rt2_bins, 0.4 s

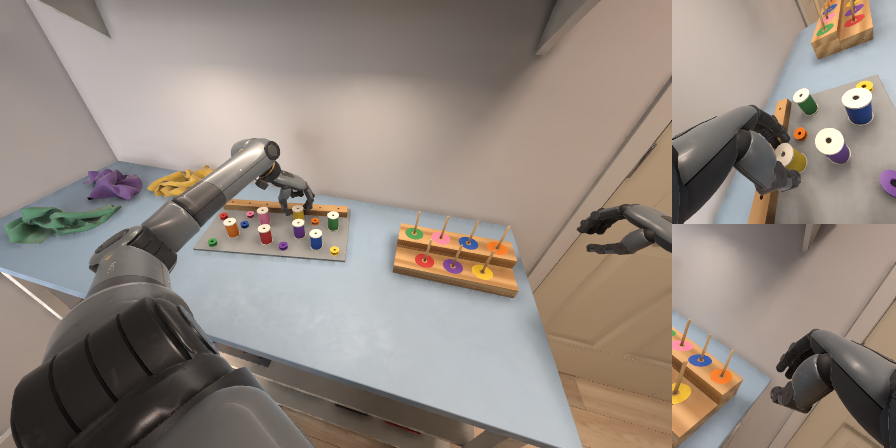R 758 -81 179, 23 44 -87, 71 53 46, 23, tips 17 27 123, 25 66 125, 6 66 125, -14 67 121. L 530 577 59, -1 0 -100, -92 40 1, 45, tips 17 -16 124, 26 -77 125, 6 -77 124, -13 -40 67. Base. Head 41 40. Camera 115 56 548, 58 50 -64, 66 -75 0

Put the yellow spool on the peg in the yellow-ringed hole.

0 128 128 128 128 128 128 195 128 128 128 128 128 128 128 128 128 128 128 128 128 128 125 128 128 128 154 128 124 128 128 131 128 128 131 128 128 128 128 128 128 128 128 128
